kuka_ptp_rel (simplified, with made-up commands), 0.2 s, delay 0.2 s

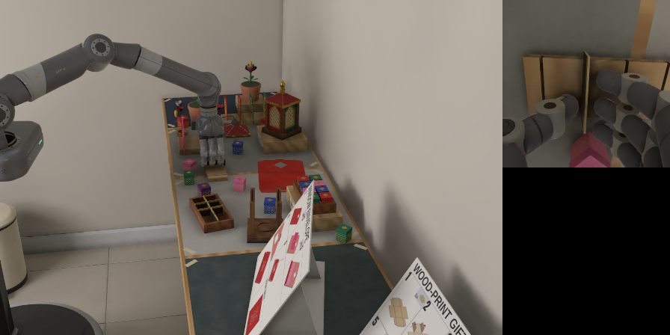R joints -46 71 -36 56 16 74 74, 692 348 41, 1 -3 -100, 15 -99 3, 15, tips 0 -20 175, 30 19 178, 0 18 178, -30 18 178. Torso joints 792. Base. Camera 775 -1816 1087, 3 89 -45, 100 -3 0

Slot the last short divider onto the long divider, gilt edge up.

PTP_REL {A1 0.11, A2 0.10, A3 0.01, A4 -0.18, A5 -0.02, A6 0.05, A7 -0.02}
GRIP(1.9)
SET_thumb({thumb_x 0.0, thumb_y 2.8, thumb_z 0.0})
SET_index({index_x 0.0, index_y -3.1, index_z 0.0})
SET_middle({middle_x 0.0, middle_y -3.8, middle_z 0.1})
SET_ring({ring_x 0.0, ring_y -3.0, ring_z 0.0})
